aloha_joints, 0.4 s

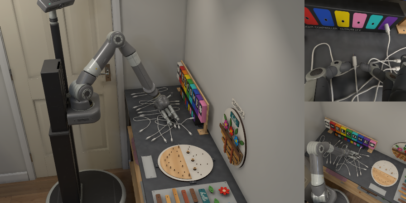R joints -36 42 -27 119 12 -13 107, 670 64 859, 59 -13 -79, -7 -99 11, 21, tips 0 -23 158, 30 124 157, 0 21 160, -30 125 157. Torso joints 764. Base. Camera 215 -1890 2144, 13 85 -50, 99 -16 -1
[-0.629, 0.734, -0.468, 2.085, 0.215, -0.220, 1.860, 0.14, 0.000, -0.023, 0.158, 0.030, 0.124, 0.157, 0.000, 0.021, 0.160, -0.030, 0.125, 0.157, 0.764, 0.000, 0.000, 0.000]

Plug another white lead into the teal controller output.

[-0.623, 0.736, -0.464, 2.084, 0.214, -0.224, 1.861, 0.12, 0.000, -0.021, 0.158, 0.030, 0.124, 0.157, 0.000, 0.019, 0.160, -0.030, 0.124, 0.157, 0.764, 0.000, 0.000, 0.000]
